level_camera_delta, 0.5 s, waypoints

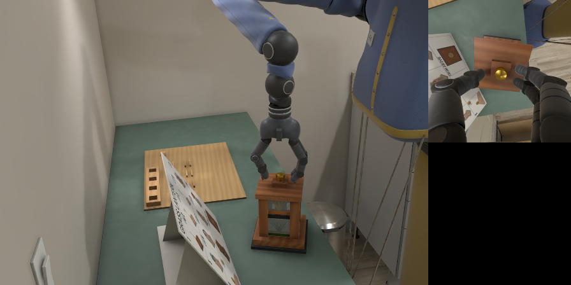R 150 630 1149, 0 100 -1, 99 0 -16, 60, tips 0 -42 177, 15 41 178, -15 40 178. Base. Camera 850, -2 41 91, 100 6 0

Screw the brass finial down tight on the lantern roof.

R512426514500500500501t500500500i500500500m500500500 B500500500
